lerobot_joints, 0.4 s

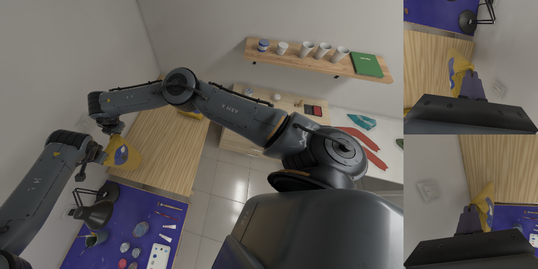R joints 90 4 -116 45 -48 6 30, 735 -56 490, 41 15 -90, -85 -30 -44, 3. L joints 96 1 -123 57 -60 -3 80, 687 83 490, 41 15 -90, 85 29 44, 3. Torso joints 771. Base. Head -56 65. Camera 194 -50 1102, 24 -35 -90, -83 -56 0
{"right_j1.pos": 90.2, "right_j2.pos": 3.6, "right_j3.pos": -115.5, "right_j4.pos": 45.2, "right_j5.pos": -47.9, "right_j6.pos": 5.6, "right_j7.pos": 29.7, "right_grip.pos": 3, "left_j1.pos": 95.9, "left_j2.pos": 0.8, "left_j3.pos": -123.3, "left_j4.pos": 57.3, "left_j5.pos": -59.7, "left_j6.pos": -3.3, "left_j7.pos": 79.9, "left_grip.pos": 3, "t1.pos": 771.0, "forward.pos": 0.0, "left.pos": 0.0, "turn_left.pos": 0.0, "pan.pos": -55.9, "tilt.pos": 64.8}

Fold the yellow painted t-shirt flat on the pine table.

{"right_j1.pos": 87.0, "right_j2.pos": -2.7, "right_j3.pos": -117.7, "right_j4.pos": 32.2, "right_j5.pos": -44.6, "right_j6.pos": 9.6, "right_j7.pos": 27.0, "right_grip.pos": 2, "left_j1.pos": 93.6, "left_j2.pos": 0.1, "left_j3.pos": -123.8, "left_j4.pos": 51.6, "left_j5.pos": -57.1, "left_j6.pos": -4.7, "left_j7.pos": 76.3, "left_grip.pos": 2, "t1.pos": 770.3, "forward.pos": 0.0, "left.pos": 0.0, "turn_left.pos": 0.0, "pan.pos": -55.9, "tilt.pos": 64.8}
